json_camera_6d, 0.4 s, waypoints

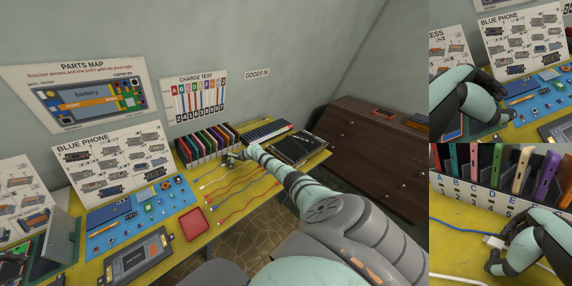R 58 131 847, -51 80 30, -51 -57 64, 14, tips 14 21 90, 14 58 91, 5 37 63. L -444 287 325, 45 42 79, 57 55 -61, 23, tips 13 -21 105, 18 -57 106, 4 -57 105. Base. Head -33 38. Camera 1459, 3 -76 -65
{"right": {"position": [0.058, 0.131, 0.847], "rotation": [-0.687, -0.174, -0.705, -0.514, -0.569, 0.642], "gripper": 0.014, "thumb": [0.014, 0.021, 0.090], "index": [0.014, 0.058, 0.091], "middle": [0.005, 0.037, 0.063]}, "left": {"position": [-0.444, 0.287, 0.325], "rotation": [0.689, -0.725, -0.004, 0.571, 0.547, -0.612], "gripper": 0.023, "thumb": [0.013, -0.021, 0.105], "index": [0.018, -0.057, 0.106], "middle": [0.004, -0.057, 0.105]}, "base": [0.000, 0.000, 0.000], "head": [-0.576, 0.663]}

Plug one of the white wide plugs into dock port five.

{"right": {"position": [0.061, 0.138, 0.845], "rotation": [-0.666, -0.151, -0.731, -0.557, -0.551, 0.621], "gripper": 0.014, "thumb": [0.014, 0.020, 0.090], "index": [0.014, 0.058, 0.091], "middle": [0.005, 0.037, 0.062]}, "left": {"position": [-0.444, 0.286, 0.325], "rotation": [0.689, -0.725, -0.004, 0.571, 0.547, -0.612], "gripper": 0.024, "thumb": [0.013, -0.021, 0.105], "index": [0.018, -0.057, 0.106], "middle": [0.004, -0.058, 0.105]}, "base": [0.000, 0.000, 0.000], "head": [-0.574, 0.664]}
